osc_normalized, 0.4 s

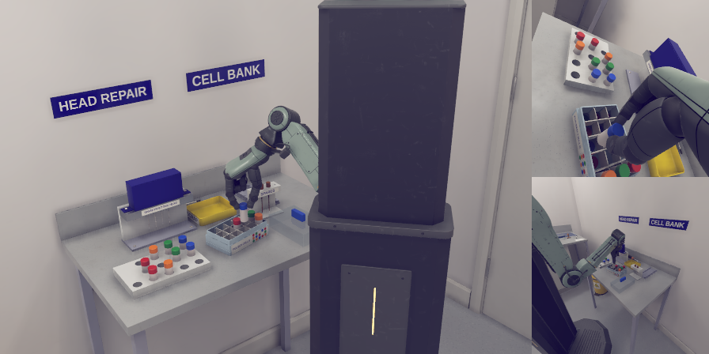R 275 390 129, 0 1 -100, -33 94 1, 8, tips 20 37 148, 21 74 150, 9 54 76, -14 51 68. Base. Camera -1081 -27 821, 89 23 -40, 23 -97 -4

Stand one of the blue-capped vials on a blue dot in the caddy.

[0.001, 0.004, -0.210, 0.005, 0.012, 0.000, 1.00, 0.000, 0.000, 0.000, 0.000, 0.000, 0.000, 0.000, 0.000, 0.000, 0.000, 0.000, 0.000, 0.000, 0.000, 0.000]
